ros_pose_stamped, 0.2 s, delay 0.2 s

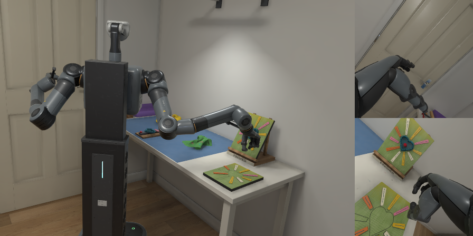R -57 -726 150, 0 -4 -100, 67 -75 3, 12, tips 17 27 108, 26 66 109, 6 43 74, -13 40 67. L 365 422 381, 91 -40 -12, -41 -91 -11, 96, tips 17 13 122, 29 -106 124, 6 -107 125, -18 -107 121. Camera -1472 -352 683, 96 0 -27, 3 -100 8
right_pose: {position: {x: -0.0572, y: -0.7258, z: 0.1497}, orientation: {x: 0.934, y: 0.356, z: -0.007, w: 0.016}}
right_gripper: {position: 0.0116}
right_thumb: {thumb_x: 0.0172, thumb_y: 0.0267, thumb_z: 0.1077}
right_index: {index_x: 0.0257, index_y: 0.0660, index_z: 0.1087}
right_middle: {middle_x: 0.0056, middle_y: 0.0434, middle_z: 0.0744}
right_ring: {ring_x: -0.0131, ring_y: 0.0400, ring_z: 0.0669}
left_pose: {position: {x: 0.3646, y: 0.4216, z: 0.3809}, orientation: {x: 0.722, y: -0.193, z: 0.657, w: 0.102}}
left_gripper: {position: 0.0960}
left_thumb: {thumb_x: 0.0168, thumb_y: 0.0126, thumb_z: 0.1220}
left_index: {index_x: 0.0291, index_y: -0.1059, index_z: 0.1235}
left_middle: {middle_x: 0.0056, middle_y: -0.1069, middle_z: 0.1246}
left_ring: {ring_x: -0.0180, ring_y: -0.1070, ring_z: 0.1210}

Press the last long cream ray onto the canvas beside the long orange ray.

right_pose: {position: {x: 0.0459, y: -0.7189, z: 0.2272}, orientation: {x: 0.933, y: 0.350, z: -0.026, w: 0.082}}
right_thumb: {thumb_x: 0.0171, thumb_y: 0.0266, thumb_z: 0.1075}
right_index: {index_x: 0.0253, index_y: 0.0657, index_z: 0.1088}
right_middle: {middle_x: 0.0056, middle_y: 0.0439, middle_z: 0.0743}
right_ring: {ring_x: -0.0132, ring_y: 0.0399, ring_z: 0.0671}
left_pose: {position: {x: 0.3647, y: 0.4217, z: 0.3808}, orientation: {x: 0.722, y: -0.193, z: 0.656, w: 0.102}}
